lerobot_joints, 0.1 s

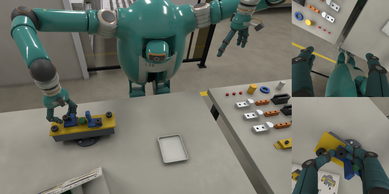R joints 73 100 -68 107 -79 79 77, 397 -446 961, 0 0 -100, -61 79 1, 24, tips 0 -22 145, 12 19 146, -12 19 146. L joints 109 95 -61 128 -55 102 -2, 300 270 1152, 1 0 -100, 42 -91 1, 126, tips 0 75 145, 12 -74 147, -12 -74 147. Torso joints 472. Base. Camera 918 -227 1548, -70 15 -70, 19 98 2
{"right_j1.pos": 73.2, "right_j2.pos": 100.1, "right_j3.pos": -67.8, "right_j4.pos": 107.0, "right_j5.pos": -79.0, "right_j6.pos": 78.8, "right_j7.pos": 77.2, "right_grip.pos": 19, "right_thumb_x.pos": 0.0, "right_thumb_y.pos": -21.7, "right_thumb_z.pos": 145.3, "right_index_x.pos": 11.5, "right_index_y.pos": 19.4, "right_index_z.pos": 146.1, "right_middle_x.pos": -11.5, "right_middle_y.pos": 19.2, "right_middle_z.pos": 146.0, "left_j1.pos": 109.3, "left_j2.pos": 94.7, "left_j3.pos": -60.8, "left_j4.pos": 127.8, "left_j5.pos": -55.3, "left_j6.pos": 102.2, "left_j7.pos": -1.6, "left_grip.pos": 100, "left_thumb_x.pos": 0.0, "left_thumb_y.pos": 75.1, "left_thumb_z.pos": 145.4, "left_index_x.pos": 11.5, "left_index_y.pos": -74.0, "left_index_z.pos": 146.6, "left_middle_x.pos": -11.5, "left_middle_y.pos": -74.0, "left_middle_z.pos": 146.6, "t1.pos": 471.6, "forward.pos": 0.0, "left.pos": 0.0, "turn_left.pos": 0.0}

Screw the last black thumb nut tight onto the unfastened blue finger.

{"right_j1.pos": 72.6, "right_j2.pos": 99.9, "right_j3.pos": -66.7, "right_j4.pos": 107.0, "right_j5.pos": -79.1, "right_j6.pos": 79.4, "right_j7.pos": 59.4, "right_grip.pos": 26, "right_thumb_x.pos": 0.0, "right_thumb_y.pos": -25.4, "right_thumb_z.pos": 145.3, "right_index_x.pos": 11.5, "right_index_y.pos": 24.3, "right_index_z.pos": 146.1, "right_middle_x.pos": -11.5, "right_middle_y.pos": 25.0, "right_middle_z.pos": 146.0, "left_j1.pos": 109.2, "left_j2.pos": 94.6, "left_j3.pos": -60.8, "left_j4.pos": 127.7, "left_j5.pos": -55.3, "left_j6.pos": 102.2, "left_j7.pos": -1.7, "left_grip.pos": 100, "left_thumb_x.pos": 0.0, "left_thumb_y.pos": 75.1, "left_thumb_z.pos": 145.4, "left_index_x.pos": 11.5, "left_index_y.pos": -74.0, "left_index_z.pos": 146.6, "left_middle_x.pos": -11.5, "left_middle_y.pos": -74.0, "left_middle_z.pos": 146.6, "t1.pos": 471.7, "forward.pos": 0.0, "left.pos": -0.1, "turn_left.pos": 0.0}
